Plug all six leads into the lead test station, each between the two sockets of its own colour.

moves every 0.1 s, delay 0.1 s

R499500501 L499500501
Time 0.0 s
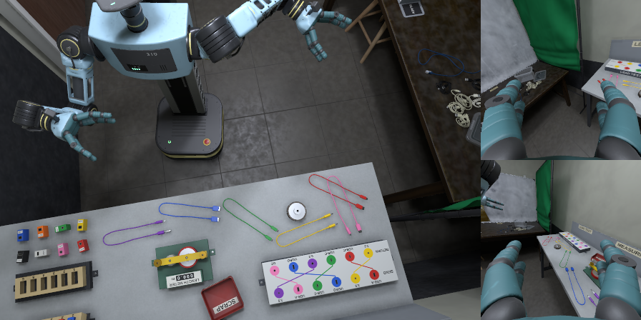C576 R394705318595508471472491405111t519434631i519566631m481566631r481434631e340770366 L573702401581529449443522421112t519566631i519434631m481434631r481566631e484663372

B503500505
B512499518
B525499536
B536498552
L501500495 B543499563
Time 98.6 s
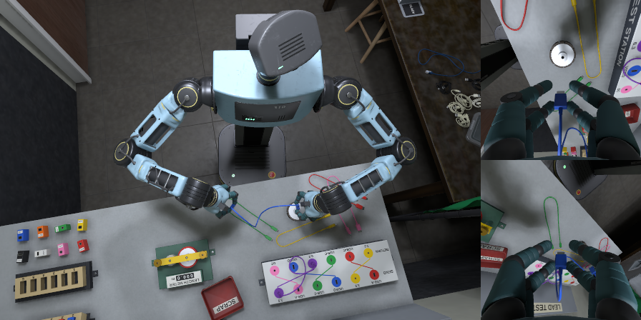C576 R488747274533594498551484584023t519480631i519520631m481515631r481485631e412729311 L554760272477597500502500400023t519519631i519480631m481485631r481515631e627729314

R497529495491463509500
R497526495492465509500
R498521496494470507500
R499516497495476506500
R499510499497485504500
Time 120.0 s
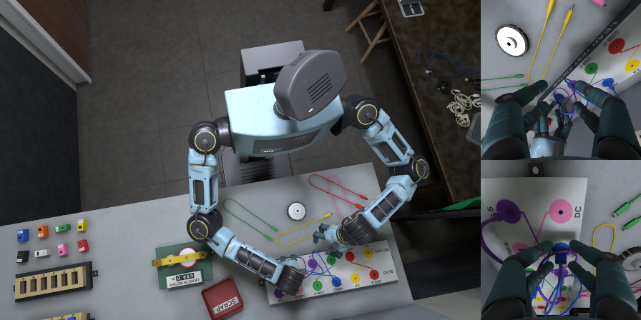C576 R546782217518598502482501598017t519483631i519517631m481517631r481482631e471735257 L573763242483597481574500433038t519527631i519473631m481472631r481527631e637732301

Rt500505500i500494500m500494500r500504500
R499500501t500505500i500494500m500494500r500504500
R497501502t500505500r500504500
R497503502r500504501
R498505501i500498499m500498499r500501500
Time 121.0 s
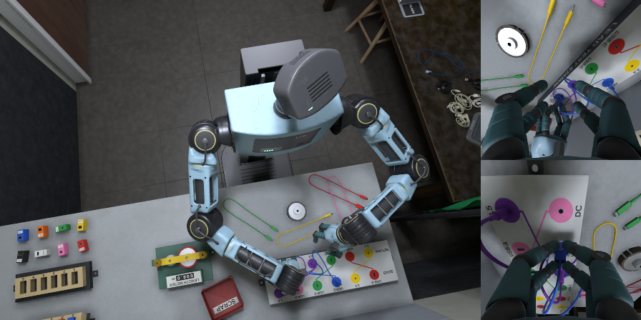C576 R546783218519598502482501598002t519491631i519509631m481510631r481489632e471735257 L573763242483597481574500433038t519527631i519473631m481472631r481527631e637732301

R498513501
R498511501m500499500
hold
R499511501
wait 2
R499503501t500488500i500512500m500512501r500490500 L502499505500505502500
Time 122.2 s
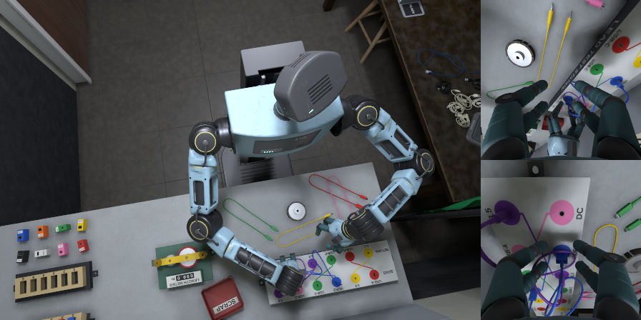C576 R545783217519598503482501598037t519473631i519527631m481533631r481470631e470735257 L576763250474595485556503418038t519527631i519473631m481472631r481527631e644731309

R483461498m500494500r500503501 L512499543496530505500
R473450496500501500500 L511499537496528504500
R460446495501506497500r500501500 L508499529497523503500
R448447496503512493500 L505500521498518502500
R436461498504520488500 L502499513498512501500
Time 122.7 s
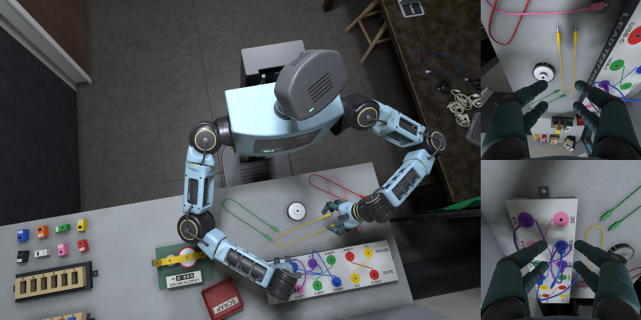C576 R535765216521598502487501599038t519473631i519527631m481528631r481472631e460730256 L580762264464593492524501403038t519527631i519473631m481472631r481527631e651726323

R427476500504528485500
R422492502502533484500
R421501503501536485500
R423506503499536488500
R428508503497534491500 L500500501
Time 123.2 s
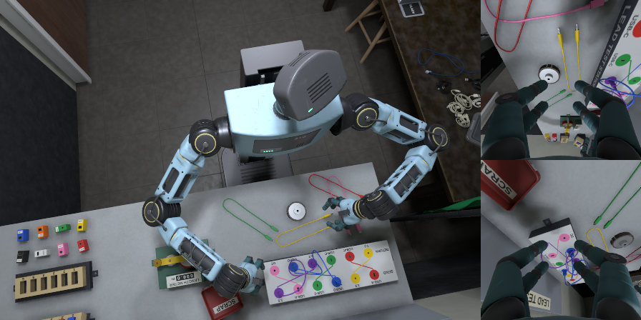C576 R506761215540591490529497596038t519473631i519527631m481528631r481472631e431732271 L580762265463593493518500402038t519527631i519473631m481472631r481527631e652726324

R439507503496529495500
R452505502495523497500
R470502502
R484500501498507500500
hold
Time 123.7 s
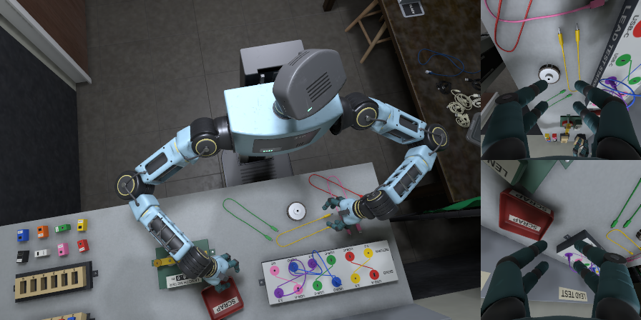C576 R488762215539588474556500583038t519473631i519527631m481528631r481472631e416725286 L580762265463593493518500402038t519527631i519473631m481472631r481527631e652726324

hold
R500500501
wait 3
L501500501
R501499501
hold
hold
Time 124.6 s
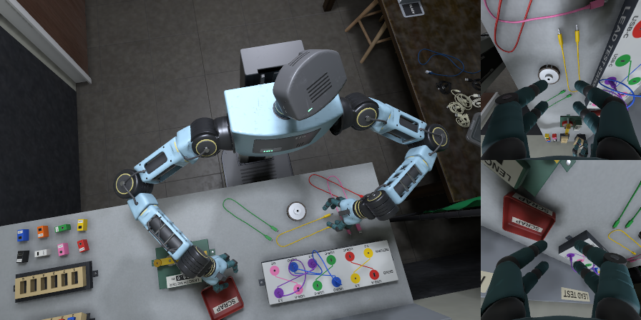C576 R488762215539588474556500583038t519473631i519527631m481528631r481472631e415725286 L581762265463593493518500402038t519527631i519473631m481472631r481527631e652726324

hold
L500500501
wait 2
B497504495
B490514482
B481527464
B475537451
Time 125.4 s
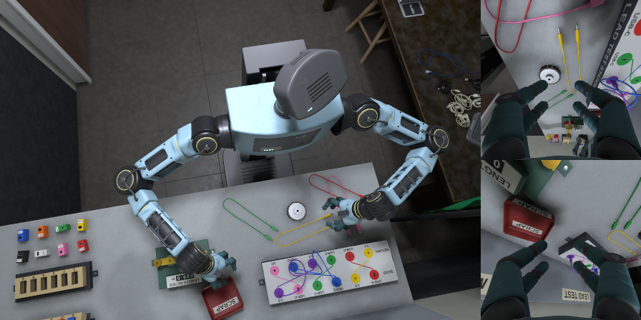C576 R485763221538588472560499580038t519473631i519527631m481528631r481472631e417725297 L580762266463593495513500401038t519527631i519473631m481472631r481527631e655725323

B473540447
B476535454
B484524469
hold
hold
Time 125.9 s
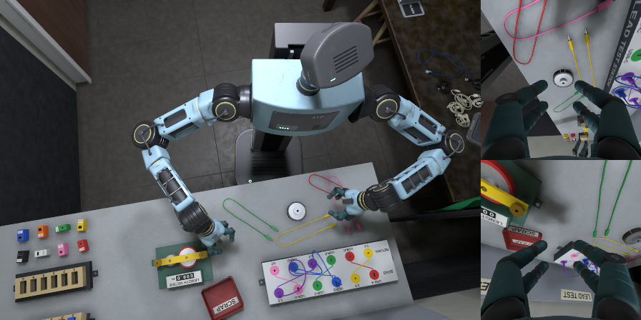C576 R484762242533588466571501571038t519473631i519527631m481528631r481472631e425725324 L584762274462593499500499400038t519527631i519473631m481472631r481527631e664726318

hold
hold
hold
hold
hold
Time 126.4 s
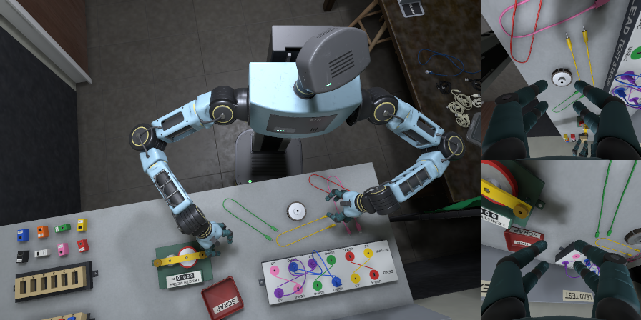C576 R482762241533588467570500571038t519473631i519527631m481528631r481472631e424725324 L583762273463593499500499400038t519527631i519473631m481472631r481527631e664726318

hold
R499501500
hold
hold
hold
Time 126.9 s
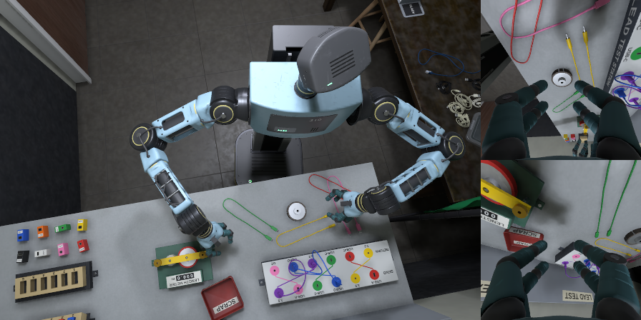C576 R482763241533588467570500571038t519473631i519527631m481528631r481472631e424725324 L583762273463593500500500400038t519527631i519473631m481472631r481527631e664726318

hold
R504502502502506498500t500503500i500497500m500497500r500502500
R509504503505512495500t500505500i500494500m500495500r500505500
R515507504509520492500t500505500m500495500
R520509505512525489500t500504500m500495500r500505500
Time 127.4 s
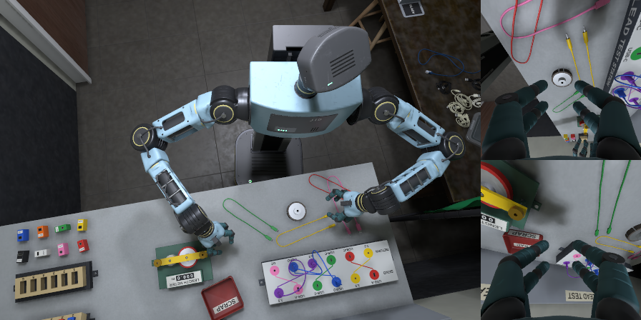C576 R484764241533588467577494563030t519477631i519523631m481524631r481476631e425726323 L583762273463593500500500400038t519527631i519473631m481472631r481527631e664726318

R523510506513529488500t500503499i500495499m500495499r500504499
R524510506514532487500t500509497i500486495m500486496r500513496
R524509507515533487500t500501500i500499500m500499500r500501500
R523508507515534487500i500503501
R522507507515534487500
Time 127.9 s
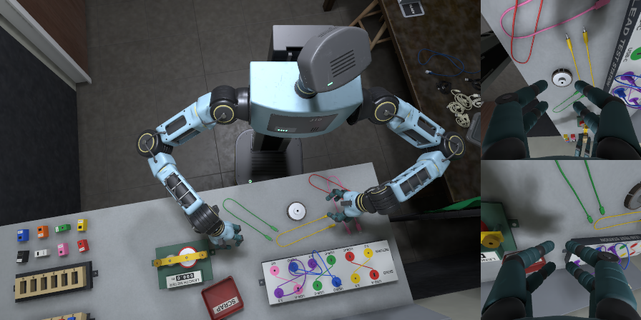C576 R493768243535589470593471523019t519481631i519517630m481517630r481482630e428732320 L583762273463593500500500400038t519527631i519473631m481472631r481527631e664726318

R521506507515534487500
R519505507515534487500t500499500
R519504507514534487500
R518504507514534487500
R517504507515534487500
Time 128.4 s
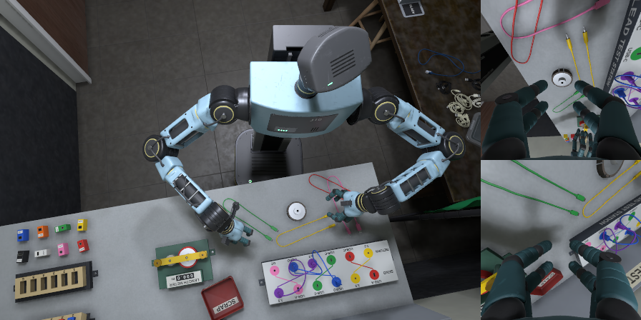C576 R501770246537588471585455473025t519480631i519520631m481520631r481479631e432737318 L583762273463593500500500400038t519527631i519473631m481472631r481527631e664726318

R516504507515534487500
R515503507515534487500
R515503507515534487500
R514503507515534488500
R513503507515534488500
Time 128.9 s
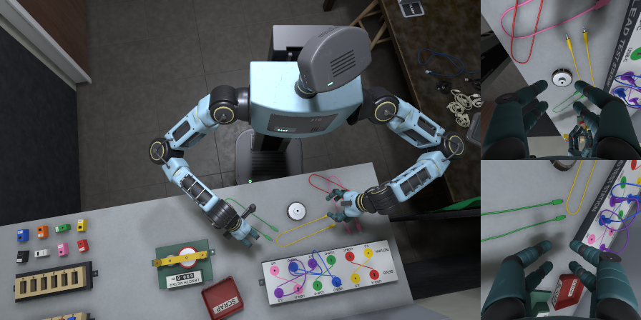C576 R508772248539588472554453430025t519479631i519521631m481520631r481479631e436742318 L583762273463593500500500400038t519527631i519473631m481472631r481527631e664726318

R512503506515534488500
R511504506515534488500
R510504506516534488500
R509505507516533488500
R509506507516533488500
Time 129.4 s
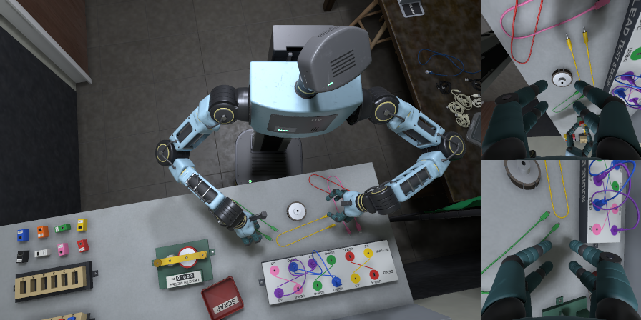C576 R512773250540587472508466406025t519479631i519521631m481520631r481479631e440748319 L583762273463593500500500400038t519527631i519473631m481472631r481527631e664726318

R508507507516534488500
R508509507516534488500
R507510506515532489500
R506512506514530490500
R504512505512525491500
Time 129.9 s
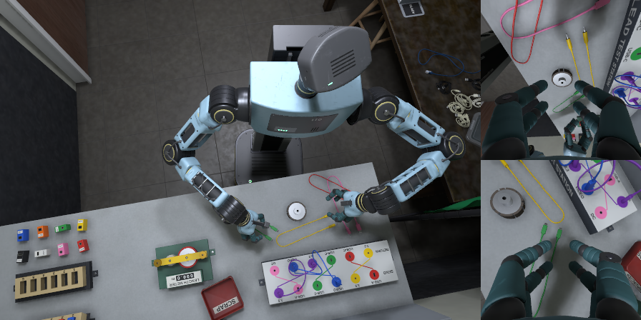C576 R515777252541587473462489408025t519479631i519521631m481520631r481479631e444753321 L583762273463593500500500400038t519527631i519473631m481472631r481527631e664726318

R503511505510520493500
R502508504506513496500
R501504502503507498500
hold
hold
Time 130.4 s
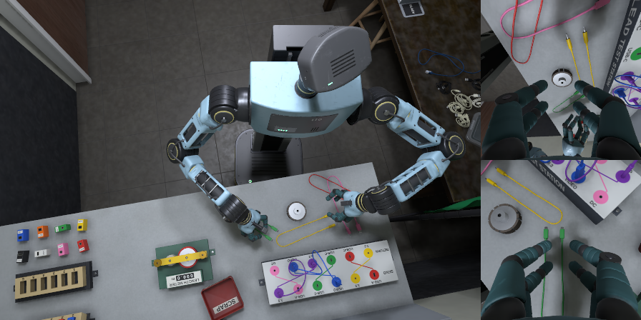C576 R516780253541587473445500416025t519479631i519521631m481520631r481479631e446756324 L583762273463593500500500400038t519527631i519473631m481472631r481527631e664726318

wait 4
R499499501
hold
hold
R501504500497500495500
R504508498493500489500
R507513496488500481500
R510516494484499475500
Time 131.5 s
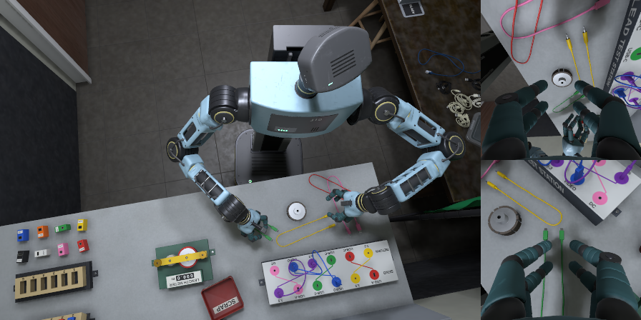C576 R517781253547583470445500416025t519479631i519521631m481520631r481479631e445757329 L583762273463593500500500400038t519527631i519473631m481472631r481527631e664726318

R511519492481499471500
R511521491480500470500
R510523491479501469500
R509525492480501470500
R505525493482502473500
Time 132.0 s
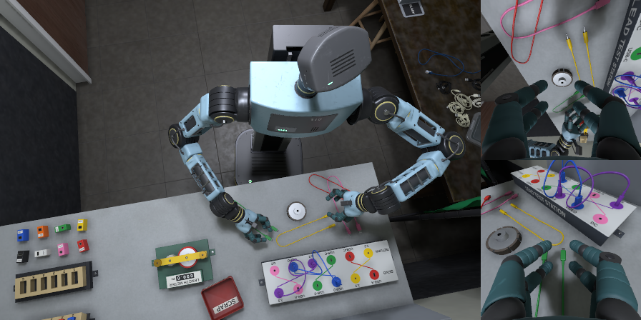C576 R523788249574549455448501415025t519479631i519521631m481520631r481479631e447761343 L583762273463593500500500400038t519527631i519473631m481472631r481527631e664726318

R503523494485503478500
R502522495489503485500
R503519497493502491500
R503514499
hold
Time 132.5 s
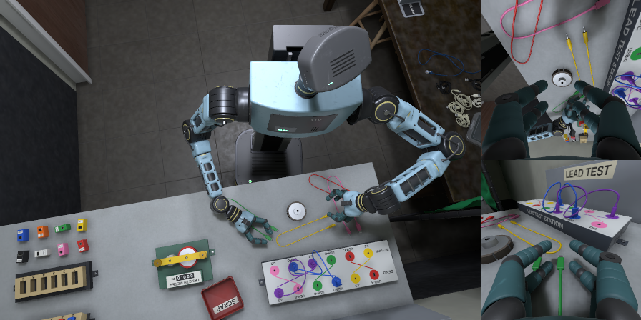C576 R524797247582521447446500416025t519479631i519521631m481520631r481479631e459767347 L583762273463593500500500400038t519527631i519473631m481472631r481527631e664726318

hold
hold
hold
hold
R501499500t500504500i500496500m500496500r500504500
R501498500500501500500
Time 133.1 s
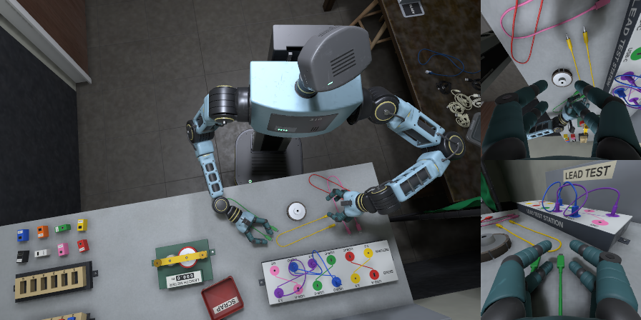C576 R525798247582520447445500416024t519480631i519520631m481520631r481480631e459768347 L583762273463593500500500400038t519527631i519473631m481472631r481527631e664726318

R502498500t500501500i500499500m500499500r500501500
Rt500507498i500488496m500488496r500511497
R501501501t500514494i500478490m500478490r500521491
R501503501t500517492i500473487m500474487r500526487
Rt500496502i500507503m500505502r500496502
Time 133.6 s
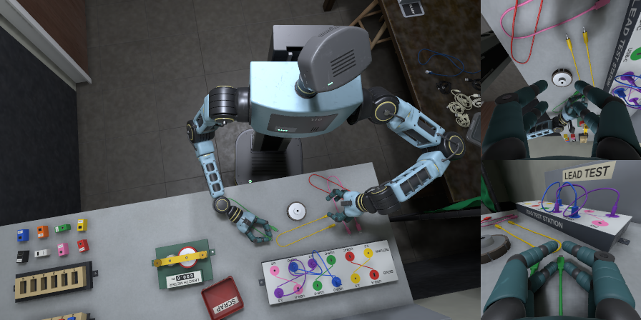C576 R525797246582520446445500417000t519492627i519504626m481511629r481488629e460768348 L583762273463593500500500400038t519527631i519473631m481472631r481527631e664726318

Rt500492504m500506503r500495503
Rm500507503r500494503
Rr500495502
Rm500505502r500495502
Rr500495502
Rt500505500i500495500m500497501r500502501
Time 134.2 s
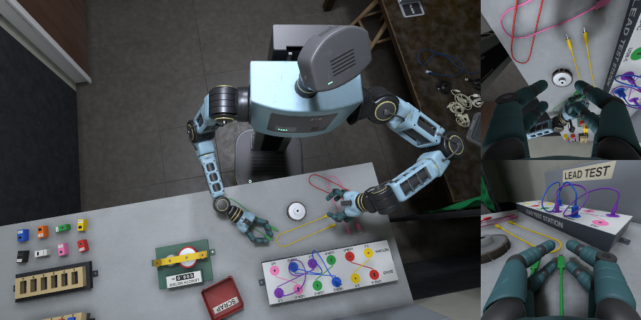C576 R525798246582520446445500417015t519484631i519516631m481516631r481485631e460768348 L583762273463593500500500400038t519527631i519473631m481472631r481527631e664726318

Rm500495500r500505500
Rt500505500i500495500m500494500r500506500
Rt500505500i500495500m500493499r500507499
Rt500505500i500495500m500497499r500502499
Rt500505500i500495500m500498499r500502499
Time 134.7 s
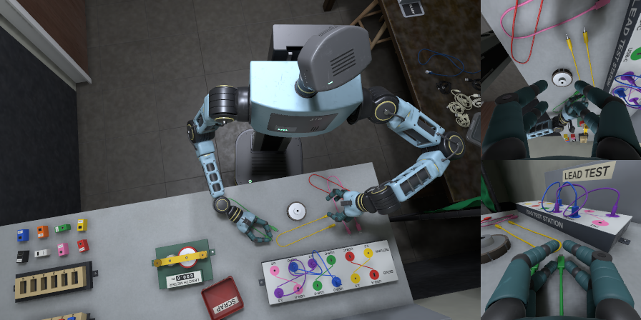C576 R525798246582520446445500417001t519492631i519509631m481513632r481487632e460768347 L583762273463593500500500400038t519527631i519473631m481472631r481527631e664726318

Rt500501499i500499499m500495498r500505498
Rt500508495i500487493m500482492r500518492
Rt500519488i500471480m500466480r500534480
Rt500522486i500467476m500462474r500539474
Rt500515491i500475484m500470482r500530482
Rt500508496i500485491m500478489r500522489
Rt500501499i500495497m500488495r500512495
Rt500492502i500511501m500491496r500508496
Rt500485502i500514501m500484492r500515492
Ri500513502
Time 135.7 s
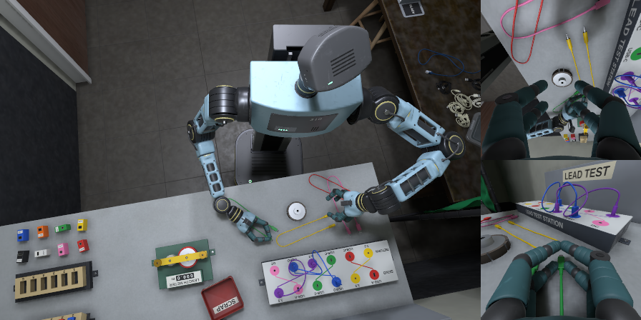C576 R525798246582520446445500417002t519491630i519509630m481512631r481488631e460768347 L583762273463593500500500400038t519527631i519473631m481472631r481527631e664726318

Ri500508501m500485493r500515493
hold
Ri500501500
Rr500514493
hold
hold
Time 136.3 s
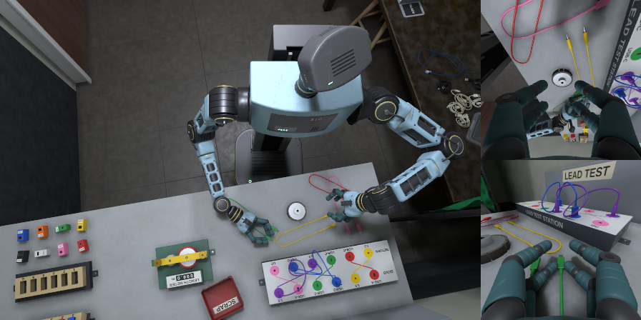C576 R526798246582520446445500417024t519480631i519520631m481512631r481488631e460768347 L583762273463593500500500400038t519527631i519473631m481472631r481527631e664726318

hold
R499496501
R499490502
R499480502
R499471502
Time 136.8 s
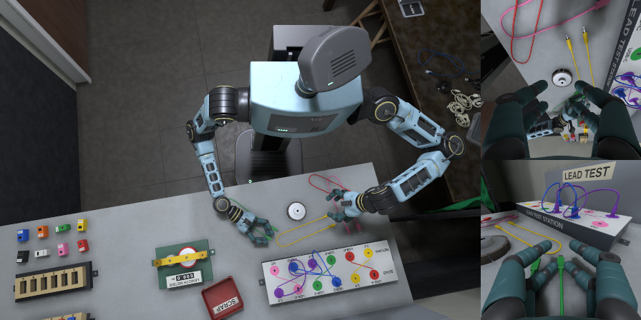C576 R525795246581521446445500417024t519480631i519520631m481512631r481488631e458767348 L583762273463593500500500400038t519527631i519473631m481472631r481527631e664726318

R498458502500499501500
R496446503500498501500
R494434504501496501500
R491426506501495501500
R489421508501493502500
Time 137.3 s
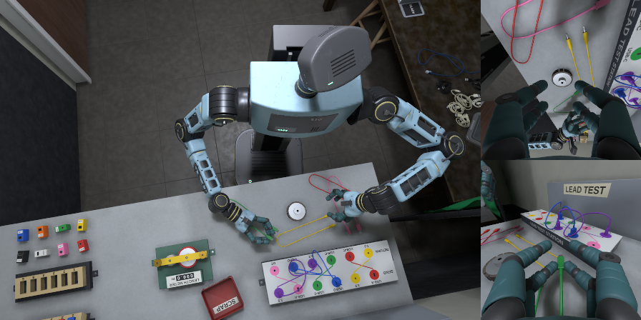C576 R523775247583523448447500415024t519480631i519520631m481512631r481488631e447761346 L583762273463593500500500400038t519527631i519473631m481472631r481527631e664726318

R487419510501491502500
R486419512502489503500
R486419513502488503500
R485420514502487504500
R485420514501487504500
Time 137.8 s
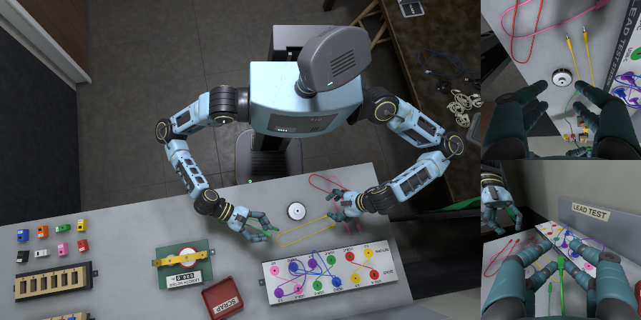C576 R518743251588528461459500409024t519480631i519520631m481512631r481488631e434748337 L583762273463593500500500400038t519527631i519473631m481472631r481527631e664726318

R485419514501486504500
R487419515501486504500
R488418515501485504500
R490418515501485505500
R492417514501485505500
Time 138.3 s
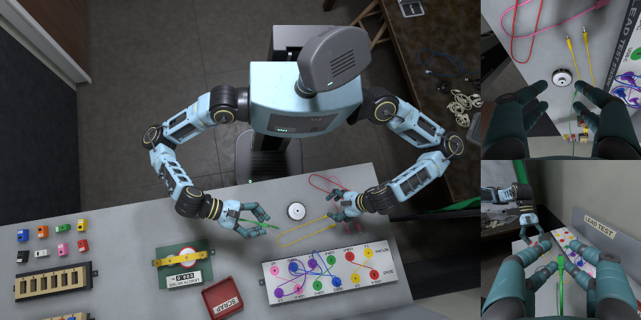C576 R513712257591534478477500403024t519480631i519520631m481512631r481488631e429736323 L583762273463593500500500400038t519527631i519473631m481472631r481527631e664726318

R496417514501486505500
R502418513500486504500
R509419512500487504500
R517423510499489503500
R523430507499491503500
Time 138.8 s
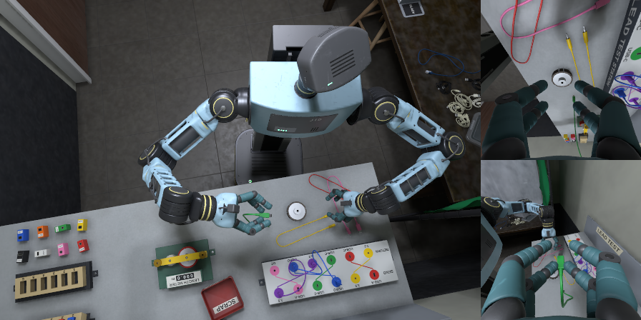C576 R514680261591541495495501400024t519480631i519520631m481512631r481488631e436719301 L583762273463593500500500400038t519527631i519473631m481472631r481527631e664726318

R526443505499494502500
R526457503
R519474502
hold
hold
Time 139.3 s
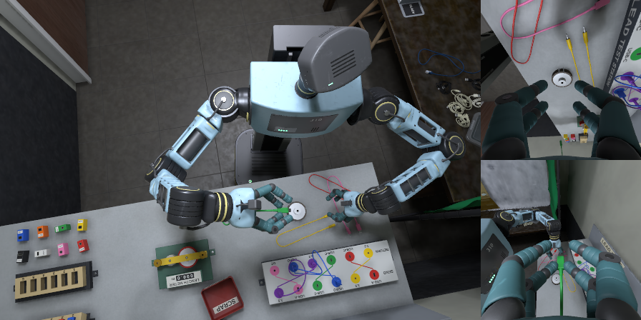C576 R523664262590543500500500400024t519480631i519520631m481512631r481488631e445706290 L583762273463593500500500400038t519527631i519473631m481472631r481527631e664726318

hold
hold
hold
hold
hold
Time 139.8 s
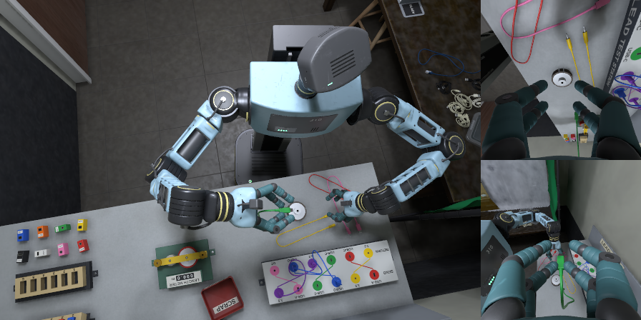C576 R523664262591542500500500400024t519480631i519520631m481512631r481488631e445706290 L583762273463593500500500400038t519527631i519473631m481472631r481527631e664726318

hold
hold
hold
hold
hold
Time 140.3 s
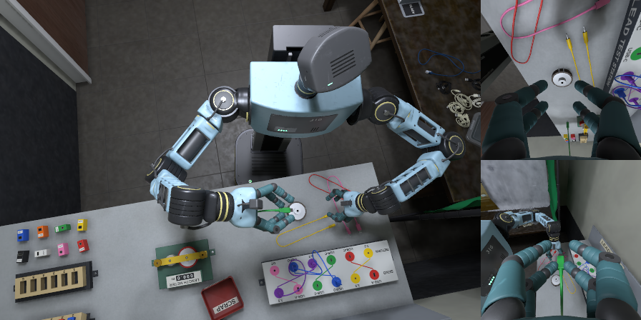C576 R523664262591542500500500400024t519480631i519520631m481512631r481488631e445706290 L583762273463593500500500400038t519527631i519473631m481472631r481527631e664726318

hold
hold
hold
L498499501500499500500t500499500i500502500m500501500r500499500
L489496502502495501500t500496499i500506499m500505499r500495499
